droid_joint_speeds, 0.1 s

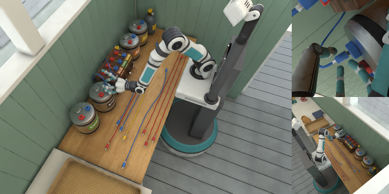R joints -41 36 122 35 -63 -103, 628 323 232, 97 17 -16, -17 99 -1, 37, tips 0 -25 146, 113 -35 128, 15 23 146, -16 22 146, -101 -33 138. Torso joints 667. Base. Camera 66 958 1395, 20 -47 -86, -92 -38 0

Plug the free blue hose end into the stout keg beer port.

[0.42, -0.53, 0.15, -1.01, 1.25, 0.36, 0.76, 0.000, 0.000, 0.000, 0.000, 0.000, 0.000, 0.000, 0.000, 0.000, 0.000, 0.000, 0.000, 0.000, 0.000, 0.000, -0.001, 0.000, 0.000, 0.00]
